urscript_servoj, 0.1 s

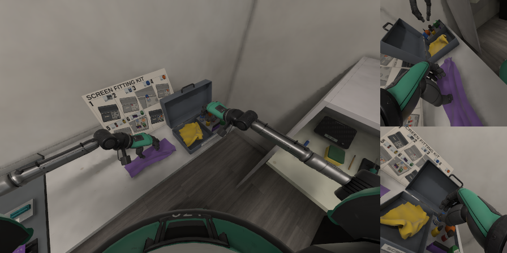R joints 27 46 -44 103 44 -23 5, 537 -103 145, 40 28 -87, 68 55 49, 10, tips 15 35 125, 21 59 126, 4 60 125, -13 60 122, -28 62 109. L joints 27 62 -54 111 65 -40 -14, 399 174 57, 0 -1 -100, -61 80 -1, 54, tips 15 -12 124, 21 -81 125, 4 -81 125, -13 -81 122, -28 -84 110. Torso joints 352. Base. Camera 93 -4 605, 64 -3 -77, -5 -100 0
servoj([0.4663, 0.8086, -0.7759, 1.8052, 0.7628, -0.4053, 0.0798]) # right
rq_move(229) # right
set_thumb([0.015, 0.035, 0.125]) # right
set_index([0.021, 0.059, 0.126]) # right
set_middle([0.004, 0.060, 0.125]) # right
set_ring([-0.013, 0.060, 0.122]) # right
set_little([-0.028, 0.062, 0.109]) # right
servoj([0.4712, 1.0872, -0.9485, 1.9447, 1.1342, -0.7057, -0.2362]) # left
rq_move(112) # left
set_thumb([0.015, -0.012, 0.124]) # left
set_index([0.021, -0.081, 0.125]) # left
set_middle([0.004, -0.081, 0.125]) # left
set_ring([-0.013, -0.081, 0.122]) # left
set_little([-0.028, -0.084, 0.110]) # left
set_torso([0.352])
set_base([0.000, 0.000, 0.0000])

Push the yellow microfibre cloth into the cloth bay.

servoj([0.4289, 0.6266, -0.7993, 1.6959, 0.5994, -0.3522, 0.0642]) # right
rq_move(239) # right
set_thumb([0.015, 0.036, 0.125]) # right
set_index([0.021, 0.058, 0.126]) # right
set_middle([0.004, 0.059, 0.125]) # right
set_ring([-0.013, 0.058, 0.122]) # right
set_little([-0.028, 0.060, 0.109]) # right
servoj([0.4711, 1.0871, -0.9485, 1.9441, 1.1353, -0.7053, -0.2371]) # left
rq_move(113) # left
set_ring([-0.013, -0.082, 0.122]) # left
set_base([0.000, 0.000, -0.0002])
